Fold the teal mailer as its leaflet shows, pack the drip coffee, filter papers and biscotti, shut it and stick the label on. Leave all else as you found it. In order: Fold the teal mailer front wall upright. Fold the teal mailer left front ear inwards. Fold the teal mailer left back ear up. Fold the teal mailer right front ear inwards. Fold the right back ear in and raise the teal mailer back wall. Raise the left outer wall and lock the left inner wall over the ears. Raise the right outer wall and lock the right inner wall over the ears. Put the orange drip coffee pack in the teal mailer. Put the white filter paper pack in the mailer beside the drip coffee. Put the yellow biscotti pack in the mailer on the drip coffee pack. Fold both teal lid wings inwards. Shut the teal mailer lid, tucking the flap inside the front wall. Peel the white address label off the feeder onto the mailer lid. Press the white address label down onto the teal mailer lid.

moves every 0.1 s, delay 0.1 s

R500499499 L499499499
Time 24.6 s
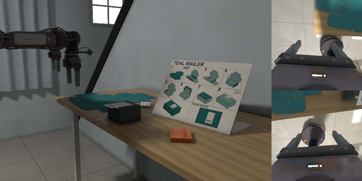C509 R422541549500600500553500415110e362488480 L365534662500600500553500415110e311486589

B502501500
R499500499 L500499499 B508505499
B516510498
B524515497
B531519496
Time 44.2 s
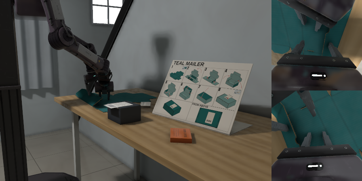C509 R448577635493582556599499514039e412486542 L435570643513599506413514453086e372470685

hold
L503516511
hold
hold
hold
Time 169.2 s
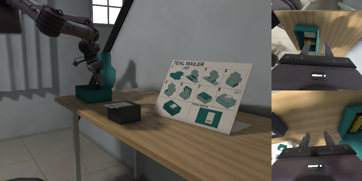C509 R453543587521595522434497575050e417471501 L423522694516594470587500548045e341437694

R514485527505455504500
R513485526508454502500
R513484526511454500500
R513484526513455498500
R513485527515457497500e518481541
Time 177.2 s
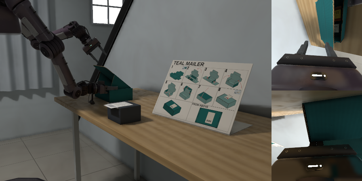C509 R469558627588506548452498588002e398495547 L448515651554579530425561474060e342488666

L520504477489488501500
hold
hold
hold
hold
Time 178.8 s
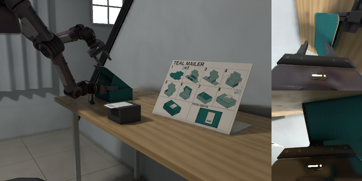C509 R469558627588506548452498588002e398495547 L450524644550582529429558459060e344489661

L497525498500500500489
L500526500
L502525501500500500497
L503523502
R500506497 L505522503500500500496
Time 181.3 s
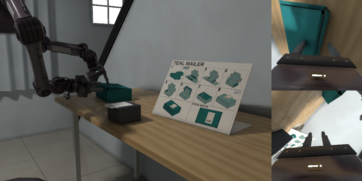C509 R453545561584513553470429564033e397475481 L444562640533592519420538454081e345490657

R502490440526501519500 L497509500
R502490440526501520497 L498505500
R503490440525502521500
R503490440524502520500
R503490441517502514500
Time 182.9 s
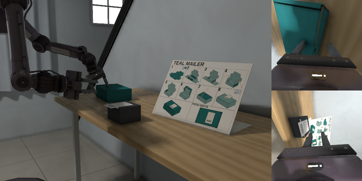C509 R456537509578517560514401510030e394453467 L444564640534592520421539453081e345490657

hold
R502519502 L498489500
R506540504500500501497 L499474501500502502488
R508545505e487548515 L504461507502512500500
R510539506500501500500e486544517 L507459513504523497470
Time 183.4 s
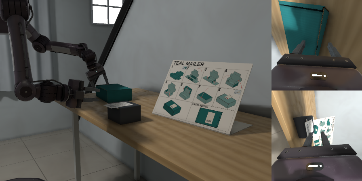C509 R459551511578517560514401509030e391467472 L445555641535592518417539460080e344490659

R514528511 L511468522508533495500
R520514518499501500491 L514480528511540493460
R519505515 L517489532513542492500
R513502510500500500480 L518494532515541491470
R505501504 L518495531517540489500
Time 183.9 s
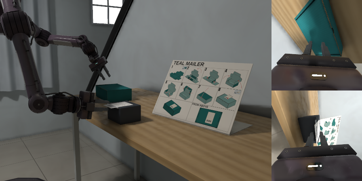C509 R468560518578517560514401510001e390477478 L454545657557582503424551540013e342478677

L518494531518538487482
R498502499 L520494535518533487500
L521495536516527489500
L513496523509516493500
L504498507
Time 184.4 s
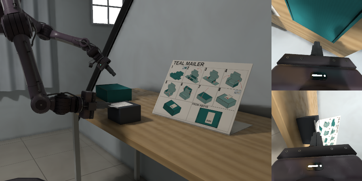C509 R468559518579516560513401509000e390478479 L464543673569571492463545581000e343469683

L499499500
hold
hold
L498500500500500500500
R498499500
R498495500
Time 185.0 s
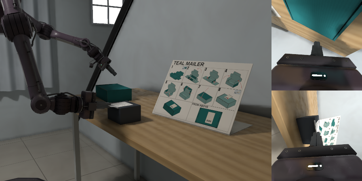C509 R468559518579516560513401509000e391478479 L463543673570571492462546581000e343469683

R498486500
R498476499
R498468499
R498463500
R497470515 L499499500
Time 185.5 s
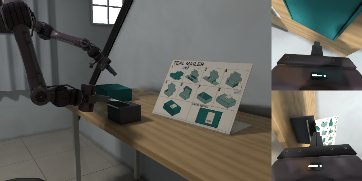C509 R468548517579517559514401510000e394463471 L463543673570571492462545581000e343469683

R494486542500500500500
R493496561500501500500
R492499566500502500500
R491500565500502500500
R491500564500502500500e506526519
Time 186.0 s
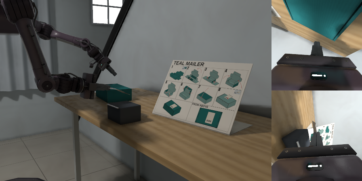C509 R465543547580518557515402510000e396466474 L464543673570571492462546581000e343469683

R492500564500503500500e506529524
R492500564500503500500e504532528
R491500564500503500500
R491500564
R491500563500502500500
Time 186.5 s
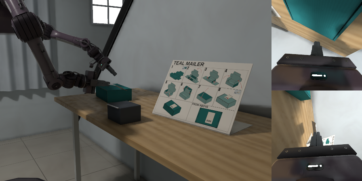C509 R461544579583518553515402509000e397483489 L464543673570571492462545581000e343469683

R492500563500503500500
R491500564500503500500e498530552
R492500563500503500500e497525557
R492500563500503500500e493521560
R491500563500503500500e490517563
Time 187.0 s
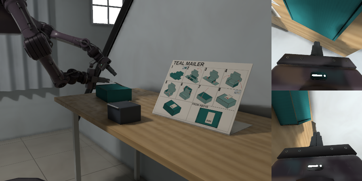C509 R458544615586517549515402508000e395498518 L464543673570571492462546581000e343469683

R490500563500502500500e488511565
R491500563500501500500e487504566
R493500548
R496499523
hold
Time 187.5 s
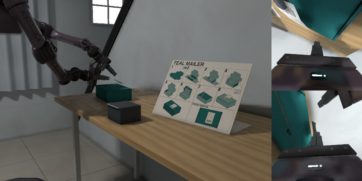C509 R454545646587517546515401508000e389501546 L463543673570571492462546581000e343469683

hold
hold
hold
R499500499
R500500498
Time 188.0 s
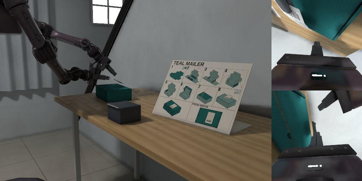C509 R454545645587517546516402508000e389501545 L463543673570571492462546581000e343469683

hold
hold
hold
hold
R499506498 L505501486
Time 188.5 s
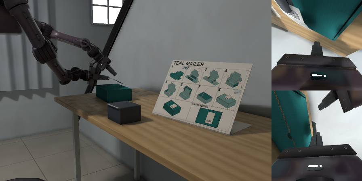C509 R454545645587517546516402508000e389501545 L463543673570571492462546581000e343469683

R499513497 L511504472
R499512497 L514505465
R499509496 L514504467
R497510497 L514504467
R495512497 L512507470
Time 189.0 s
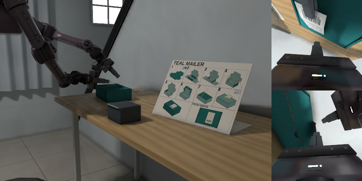C509 R454551644587517546516402508000e386502548 L471546656570571492462546581000e351472674

R495513498 L507515482
R496513498 L501522494
R497507499 L498521499
R498502499 L499517500
L498514500
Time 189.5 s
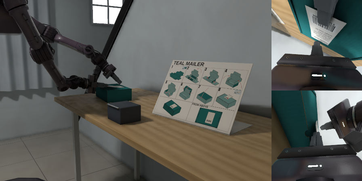C509 R452557644587517546516401508000e383502551 L473557652570571492462546581000e355475665

L498511499
L498506499
hold
hold
R500498499500500500514
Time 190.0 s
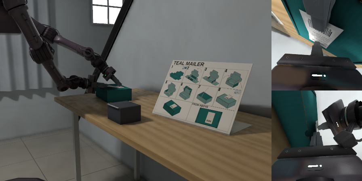C509 R452557644587517546515401507000e383502551 L473558652570571492463546581000e356476664

R499496499
R498496498
R494496496
R486495491
R478493487 L498504499
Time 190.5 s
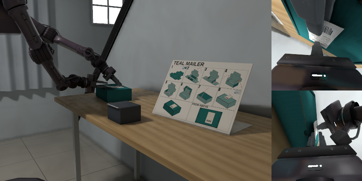C509 R448555641587517546516402508014e384503547 L473558652570571492463546581000e356476664

R469488482 L498497499
R463482477500500500510 L495491497
R466477469e503502465 L483492492
R472475463500500500516e501500460 L471498487
R480475458e491500454 L476507490
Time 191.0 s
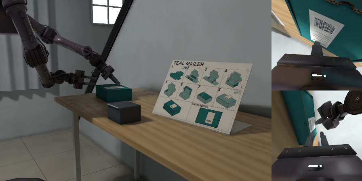C509 R431544625587519547517402508040e383505528 L465557648570571492462546581000e349477671

R488477458e485499454 L490510495
R496486472e490498472 L498501498
R501495490 L496492497
L485493492
L473499488
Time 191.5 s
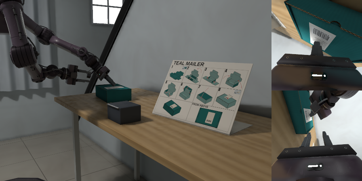C509 R430539616587518546517402508040e379504514 L462556646570571492462545581000e345478674

L476507490
L489510495
L498508499
L500506499
hold
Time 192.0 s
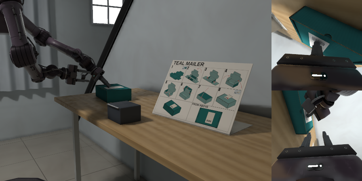C509 R429539616587518546516402508040e379504515 L456558644570571492463546581000e341480675

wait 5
R500500500
hold
hold
hold
L496488500
L491473502500500501514
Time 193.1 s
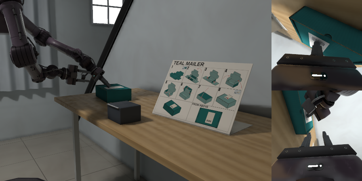C509 R430539616587518546516402508040e379504515 L455555644570571492462546581000e340479677

L479466508
L464470512500500500527
R497499500500500499500 L456475515
R499499500 L455477516500500500523
L456478515
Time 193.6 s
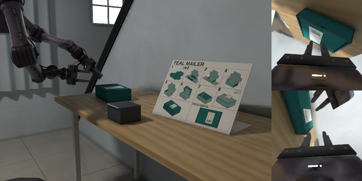C509 R429539616587517546516402508040e379504515 L437541651570571493462545581041e322472691

L460480513
L475488508500501500500
hold
hold
hold
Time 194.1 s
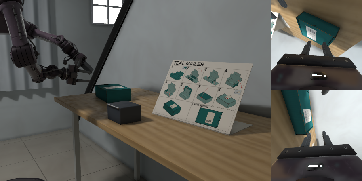C509 R430539616587518546516402508040e379504515 L426536655570571492462545581041e312467696

hold
hold
hold
hold
hold
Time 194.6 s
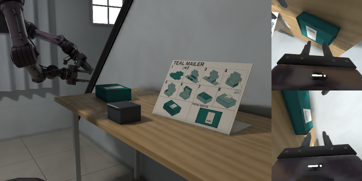C509 R430539616587518546516402508040e379504515 L426536655570571492463546581041e312467696

hold
L499499499
hold
hold
hold
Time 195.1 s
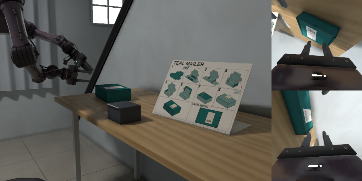C509 R430539616587518546516402508040e379504515 L426536655570571492463546581041e311467696

hold
hold
hold
hold
hold
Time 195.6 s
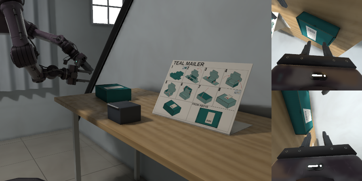C509 R430539616587518546516402508040e379504515 L426536655570571492463546581041e311467696

done
